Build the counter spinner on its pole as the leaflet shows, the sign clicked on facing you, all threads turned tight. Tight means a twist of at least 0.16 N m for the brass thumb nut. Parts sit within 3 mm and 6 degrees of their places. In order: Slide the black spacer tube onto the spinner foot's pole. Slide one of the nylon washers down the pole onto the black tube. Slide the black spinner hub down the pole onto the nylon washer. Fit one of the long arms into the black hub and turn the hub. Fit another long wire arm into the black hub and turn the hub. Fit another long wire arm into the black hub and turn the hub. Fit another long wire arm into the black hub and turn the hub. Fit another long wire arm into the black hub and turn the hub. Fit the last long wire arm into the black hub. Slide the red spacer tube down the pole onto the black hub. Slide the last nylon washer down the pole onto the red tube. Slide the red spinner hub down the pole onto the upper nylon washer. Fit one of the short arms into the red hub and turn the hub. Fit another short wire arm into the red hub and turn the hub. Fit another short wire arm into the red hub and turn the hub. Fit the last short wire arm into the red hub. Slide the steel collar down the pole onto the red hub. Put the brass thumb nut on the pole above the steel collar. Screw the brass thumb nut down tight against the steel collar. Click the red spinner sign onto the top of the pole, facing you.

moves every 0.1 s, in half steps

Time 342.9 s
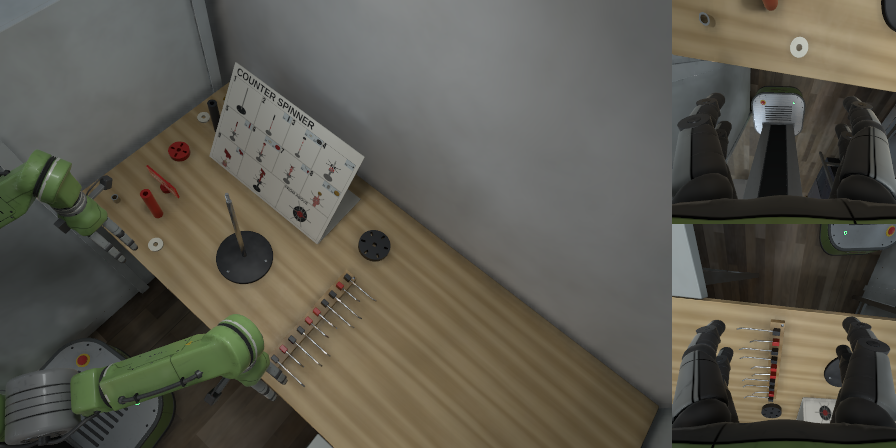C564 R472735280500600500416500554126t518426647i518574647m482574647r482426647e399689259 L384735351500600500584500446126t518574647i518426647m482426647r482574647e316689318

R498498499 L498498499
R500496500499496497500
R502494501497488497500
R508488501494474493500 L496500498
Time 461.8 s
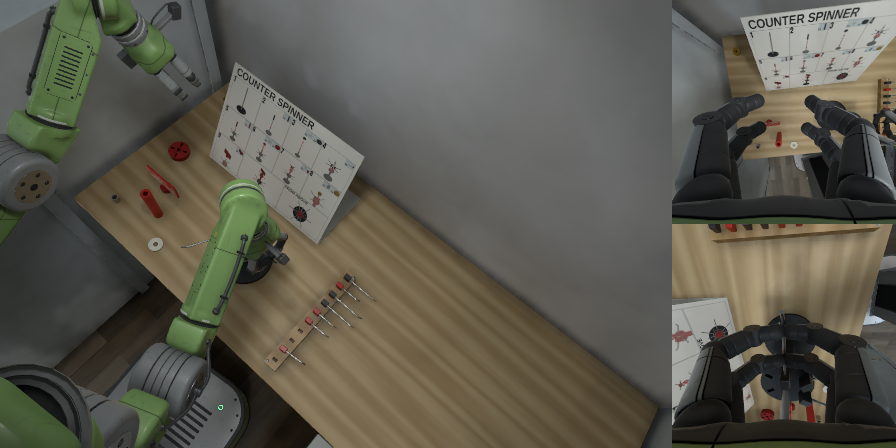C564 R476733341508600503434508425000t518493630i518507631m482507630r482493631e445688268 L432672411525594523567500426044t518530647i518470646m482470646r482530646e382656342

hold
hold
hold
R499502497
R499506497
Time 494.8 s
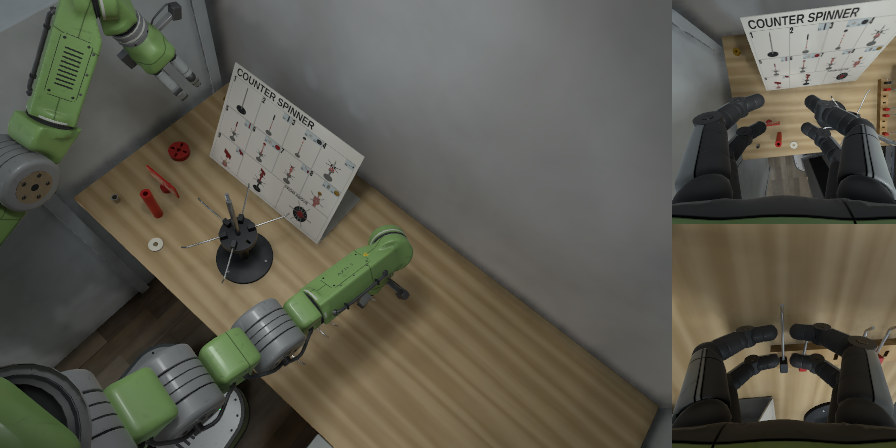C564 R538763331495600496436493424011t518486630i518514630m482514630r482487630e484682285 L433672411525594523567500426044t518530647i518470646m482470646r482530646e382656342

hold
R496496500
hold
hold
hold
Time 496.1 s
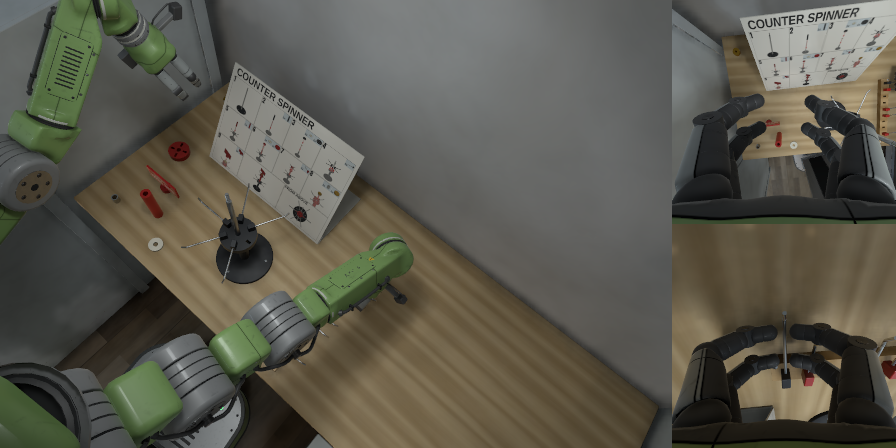C564 R538771331491600498435493424011t518486630i518514630m482514630r482487630e488678287 L433673411525594523567500426044t518530647i518470646m482470646r482530646e382656342

hold
hold
R497498497
hold
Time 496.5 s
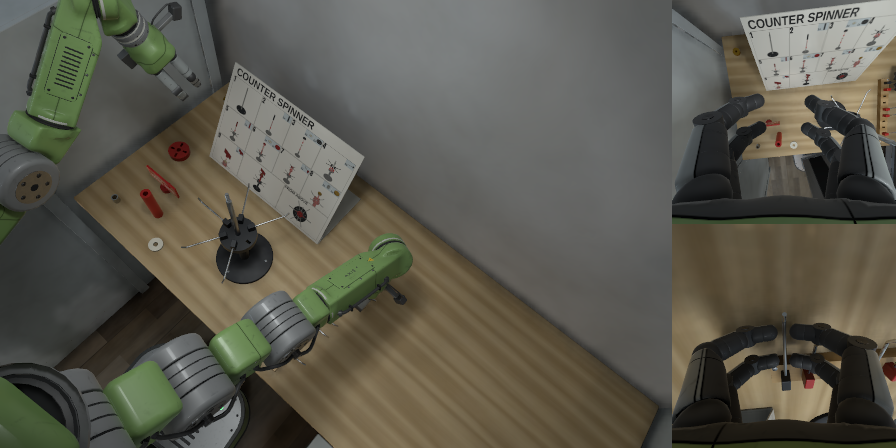C564 R538771331492600498435493424011t518486630i518514630m482514630r482487630e488679287 L433672411525594523567500426044t518530647i518470646m482470646r482530646e382656342

hold
Rt500502500i500499500m500499500r500501500
Rt500506500i500495500m500495500r500505500
hold
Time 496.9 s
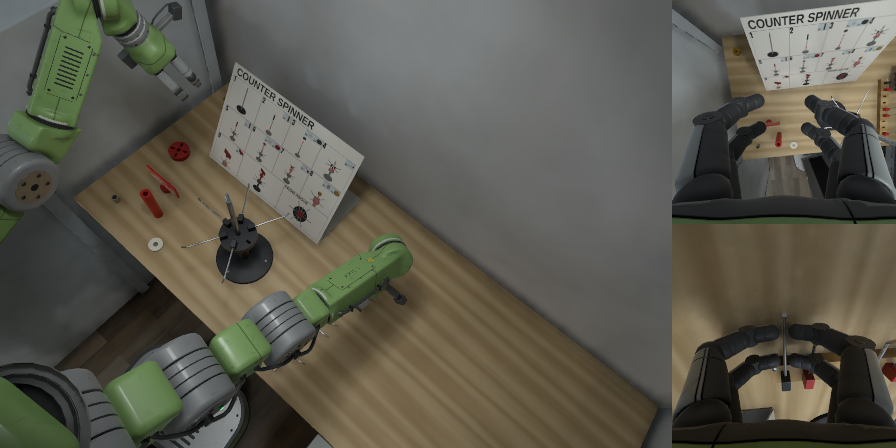C564 R538771331492600498435493424006t518490630i518511630m482512630r482489630e488679287 L433672411525594523567500426044t518530647i518470646m482470646r482530646e382656342

Ri500495500m500495500r500505500
Rt500503500i500495500m500495500r500505500
Rt500498500i500500499m500495500r500505500
Rt500500499i500498499m500498499r500501499
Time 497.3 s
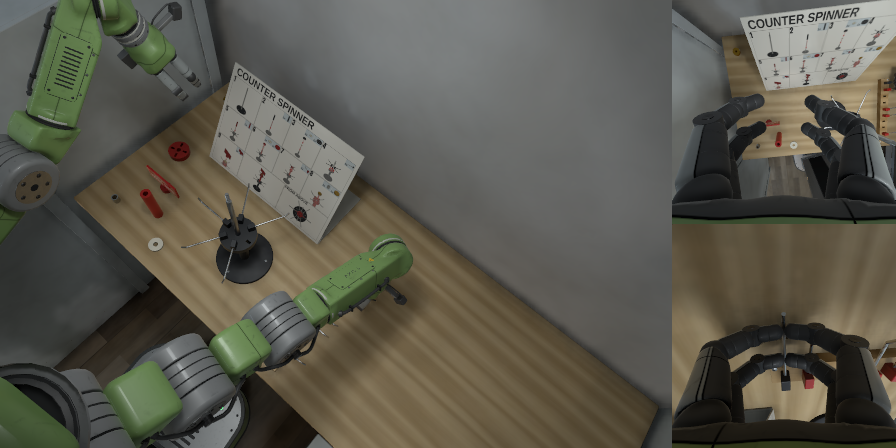C564 R538771331492600498435493424001t518492631i518509631m482508631r482492631e488678287 L433672411525594523567500426044t518530647i518470646m482470646r482530646e382656342

Rt500503498i500495497m500495497r500505497
Rt500503498i500495497
hold
Ri500495497m500496497
Rt500503499m500495497r500505497
Rt500503498i500494496m500494496r500506496
Rt500504498i500493496m500493496r500507496
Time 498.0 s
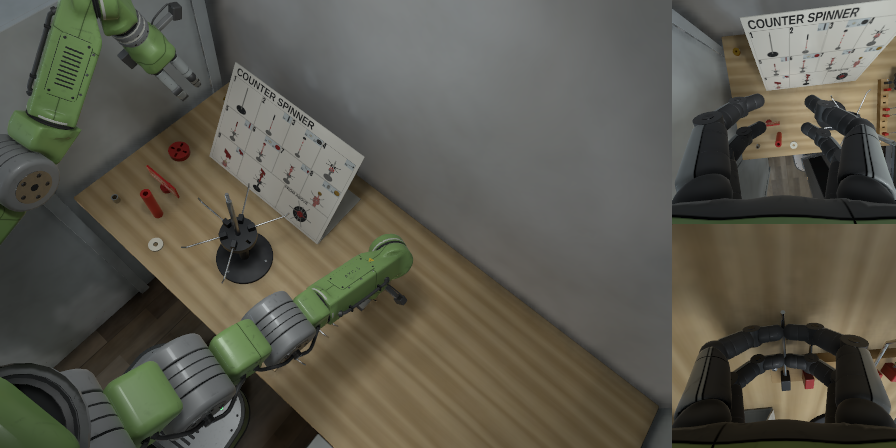C564 R538771331492600498435493424000t518492630i518507630m482507630r482493630e488678287 L433672411525594523567500426044t518530647i518470646m482470646r482530646e382656342

R496492498i500492495r500508495
R496484498t500505497i500491495m500492495
R496468498m500491494r500509494
R496452498t500506496i500490494m500490494r500510494
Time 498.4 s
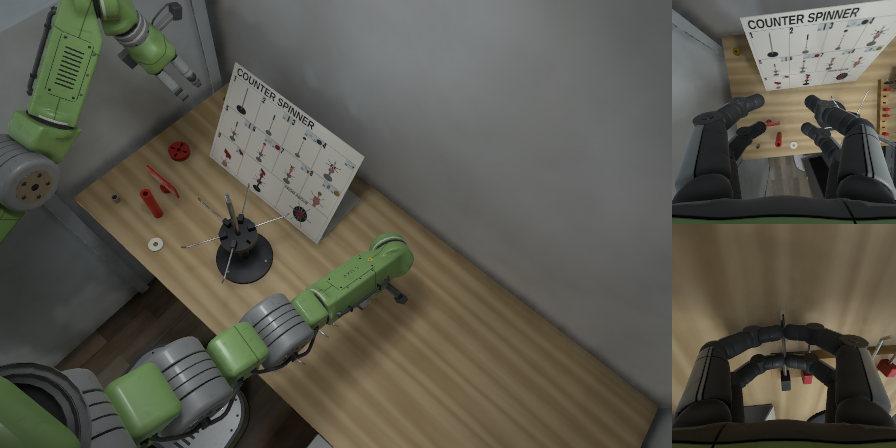C564 R538769331492600498435493424000t518493630i518507630m482507630r482493630e486680286 L433672411525594523567500426044t518530647i518470646m482470646r482530646e382656342

R496452498i500489493m500489493r500511493
R496460498t500507496i500488493
R496474498t500507495i500488492m500488492r500512492
Rt501508495i500487492m500487492r500513492
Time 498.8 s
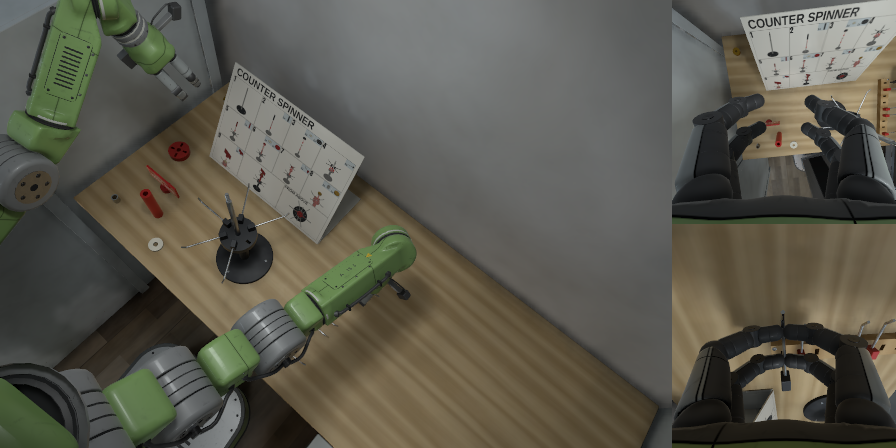C564 R537760331492600498435493424000t518493630i518507630m482507630r482493630e484681284 L432672411525594523567500426044t518530647i518470646m482470646r482530646e382656342

Rt501507495i500488492m500489493r500511493
hold
hold
R489492500
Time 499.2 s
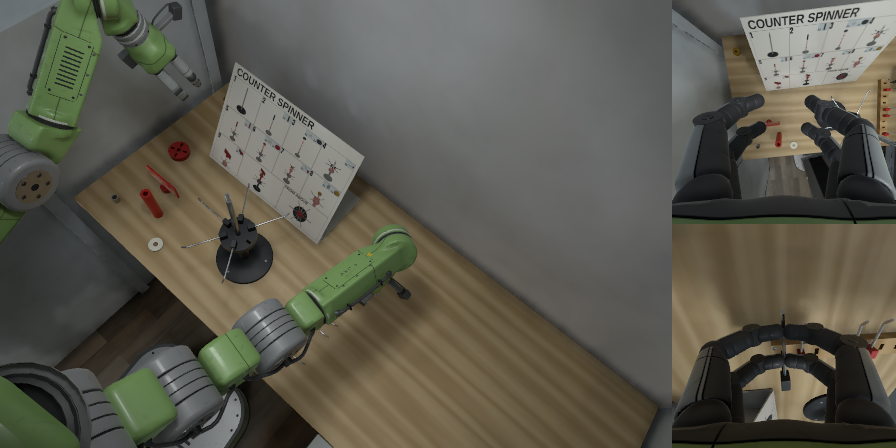C564 R538760331492600498435493424000t519493630i518507630m482507630r482493630e484681284 L433672411525594523567500426044t518530647i518470646m482470646r482530646e382656342

R480484501499500497500
R462470504496498494500
R444456510493498491500m500488493r500512492
R426446513491500490500t499509494i500486490m500487491r500514491
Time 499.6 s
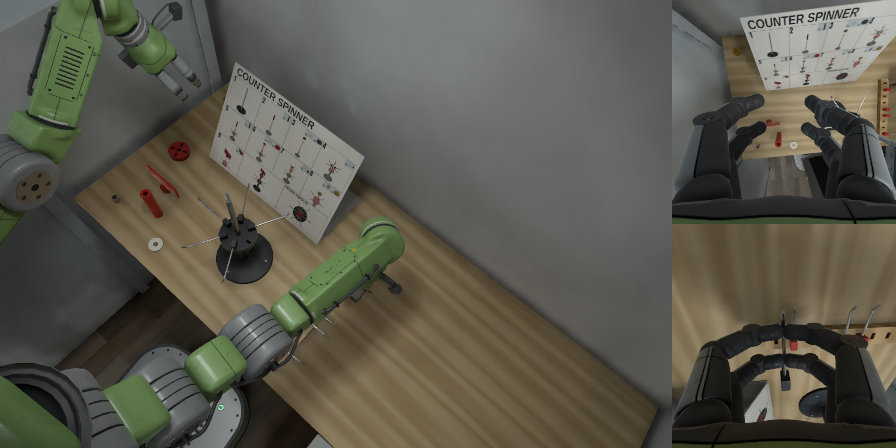C564 R531755333496600496436494424000t519493630i518507630m482507630r482493630e477684283 L433672411525594523567500426044t518530647i518470646m482470646r482530646e382656342

R414438515491500490500t499510493i500484489m500485490r500516490
R408436514492498493500i500483488m500484489r500516489
R406438513491498494500
R406442513
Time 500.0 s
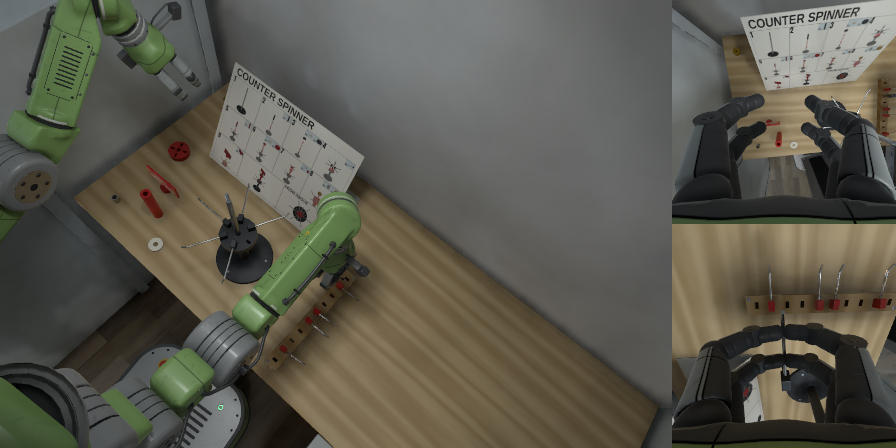C564 R512742335503600491436495423000t518493630i518507630m482507630r482493630e464686280 L432672411525594523567500426044t518530647i518470646m482470646r482530646e382656342

R403446515494500500500
R400454513495500502500
R398464512498500506500
R406474509500500506500
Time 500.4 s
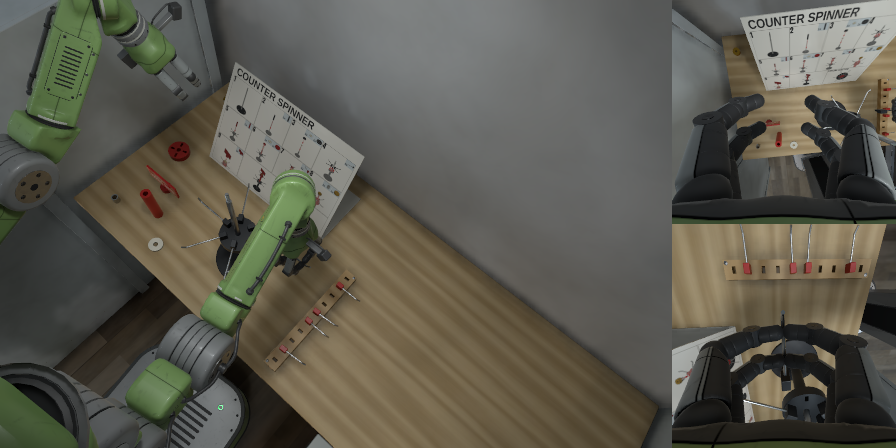C564 R492732338503599489436493424000t518493630i518507630m482507630r482493630e454684278 L432672411525594523567500426044t518530647i518470646m482470646r482530646e382656342

R417482507501500507500
R440490504501500507500
R462496502500500506500
R480498501i500484489m500485490r500515490
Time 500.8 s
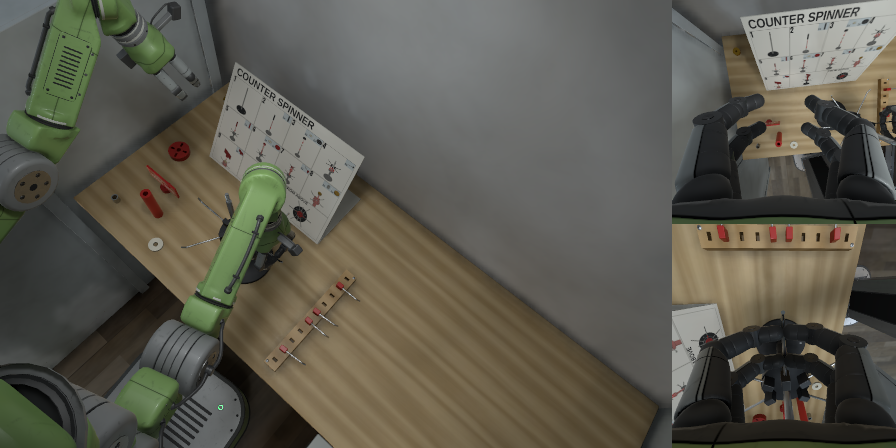C564 R479729340499599490436492423000t518493630i518507630m482507630r482493630e450684276 L432672411525594523567500426044t518530647i518470646m482470646r482530646e382656342

Rt501507495i500488492m500489493r500511493
hold
hold
Rt500507495
hold
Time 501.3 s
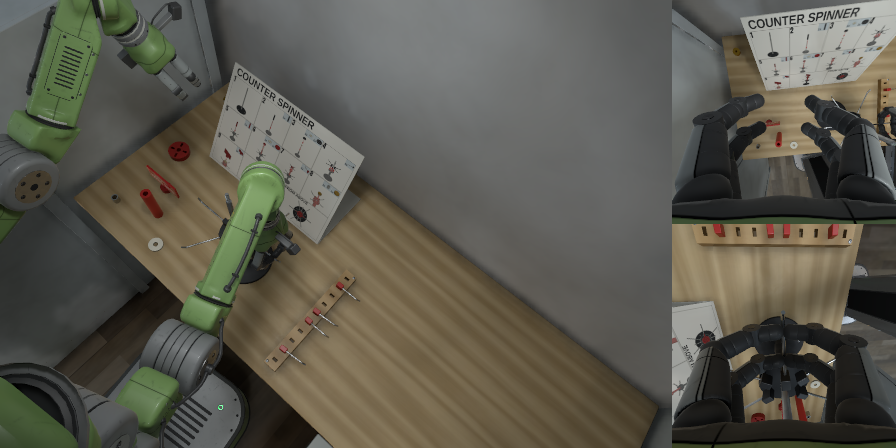C564 R478729340499599489436491423000t519493630i518507630m482507630r482493630e450683277 L432672411525594523567500426044t518530647i518470646m482470646r482530646e382656342

R499500497
hold
R501500498
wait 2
R496500498
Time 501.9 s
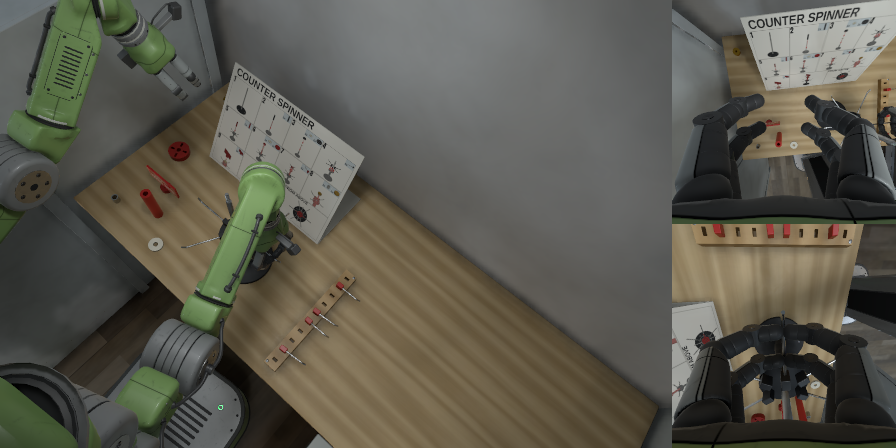C564 R478730340499599489436491423000t519493630i518507630m482507630r482493630e450683277 L432672411525594523567500426044t518530647i518470646m482470646r482530646e382656342

R495502502501500503500
R494506504498500504500
R495508502498498504500e503490508 Le501502503
R496508500
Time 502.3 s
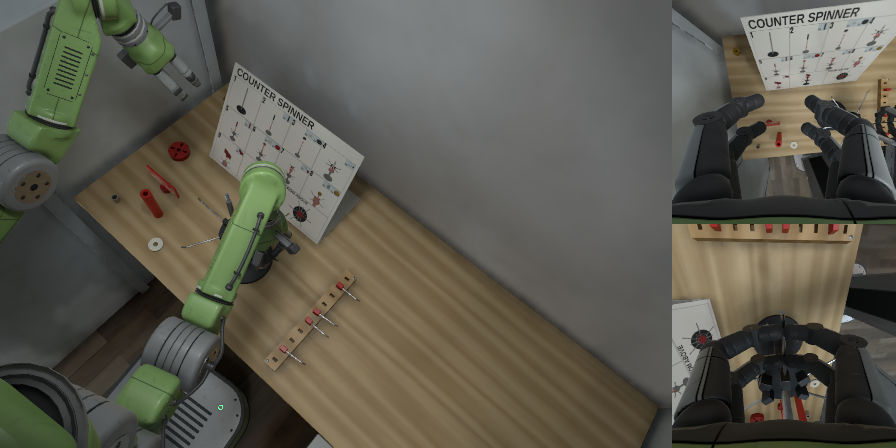C564 R477731341497599488437489423000t519493630i518507630m482507630r482493630e450683278 L432672411525594523567500426044t518530647i518470646m482470646r482530646e382656342

R498508499
R499508497
hold
R500502496i501487491r501512493
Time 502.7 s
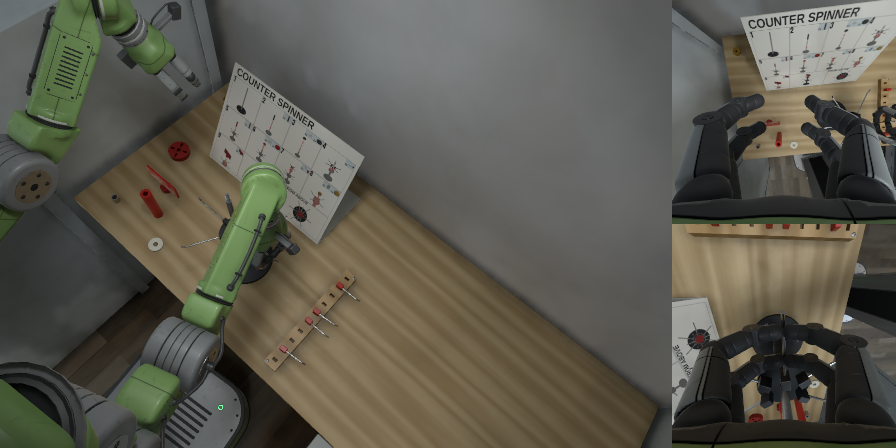C564 R477732341496599489437489423000t519493630i518507630m482507630r482493630e450683277 L432672411525594523567500426044t518530647i518470646m482470646r482530646e382656342

Rt500509493i501485489m501487492r501514491
Rt500510493i501484488m501485491r501515490
Rt500510492i501483487m501485490r501516489
Ri501483487m501485490
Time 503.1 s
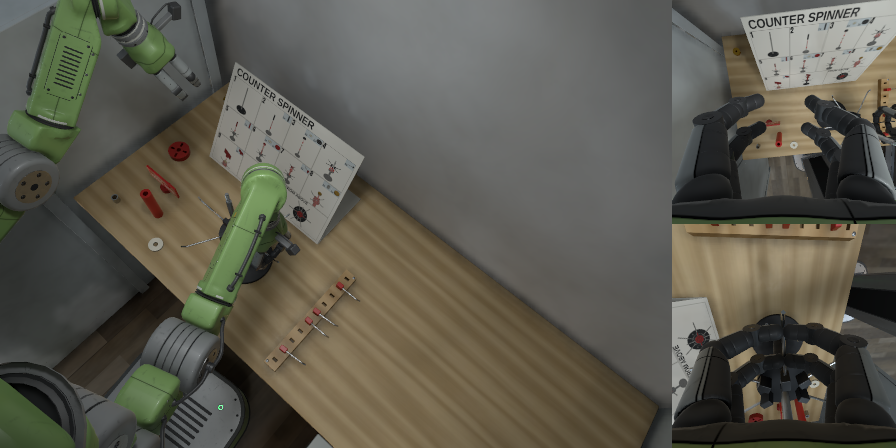C564 R477733341496599489437489423000t519493630i518507630m482507630r482493630e450683277 L432673411525594523567500426044t518530647i518470646m482470646r482530646e382656342

R501504498i501483487m501485490
R499508497
R498512495500504500500
R495512491500510500500
